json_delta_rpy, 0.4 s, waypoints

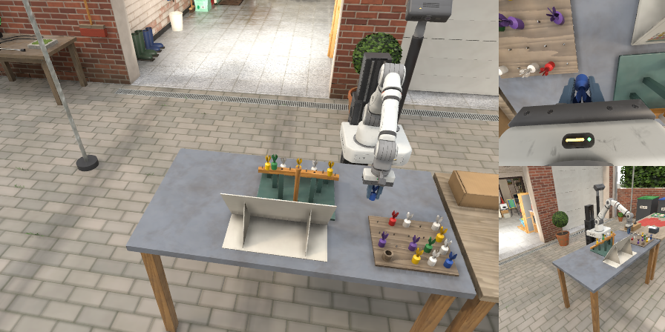R 641 -93 166, 0 0 -100, -5 -100 0, 25. Base. Camera 1704 -462 1126, -78 -10 -62, -12 99 -1

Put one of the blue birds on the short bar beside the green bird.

{"arm": {"position": {"x": -42.2, "y": -139.8, "z": 44.2}, "rotation": {"roll": -0.2, "pitch": 0.1, "yaw": 0.0}, "grip": 0.16}}
